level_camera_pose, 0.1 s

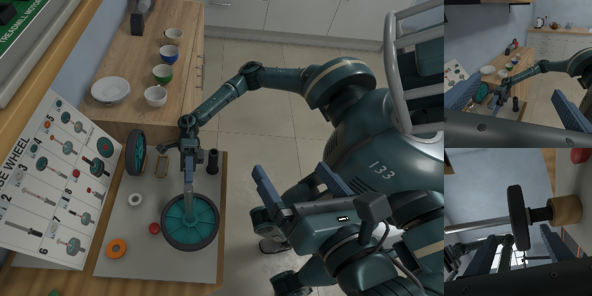R -45 680 369, 7 3 -100, -7 100 2, 67. L 135 359 222, -30 22 93, 94 24 25, 110. Base. Camera 1625, 6 80 59, 100 -7 0
R489670342507503400493600502067 L534590305470522593594524525110 B500500500

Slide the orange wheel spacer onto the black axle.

R483667342507512401481598510078
